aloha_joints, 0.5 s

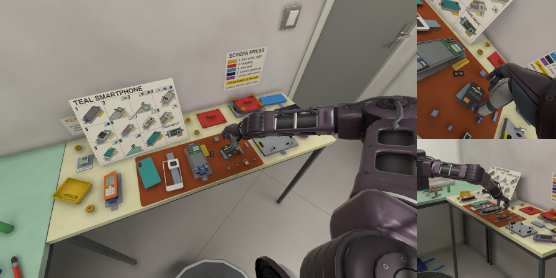R joints 89 64 -117 107 46 -36 58, 504 -258 55, 0 0 -100, 98 19 0, 48, tips 15 4 103, 15 79 104, 4 49 93, -9 34 55, -18 33 50. Torso joints 612. Base. Head -20 49. Camera 124 -30 579, 62 -23 -75, -34 -94 0
[1.554, 1.122, -2.051, 1.865, 0.797, -0.637, 1.007, 0.59, 0.015, 0.004, 0.103, 0.015, 0.079, 0.104, 0.004, 0.049, 0.093, -0.009, 0.034, 0.055, -0.018, 0.033, 0.050, 0.612, 0.000, 0.000, 0.000, -0.352, 0.849]

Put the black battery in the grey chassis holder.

[1.554, 1.122, -2.050, 1.864, 0.797, -0.637, 1.007, 1.00, 0.013, -0.011, 0.104, 0.020, 0.089, 0.104, 0.005, 0.089, 0.105, -0.009, 0.034, 0.055, -0.017, 0.033, 0.050, 0.612, 0.000, 0.000, 0.000, -0.352, 0.849]
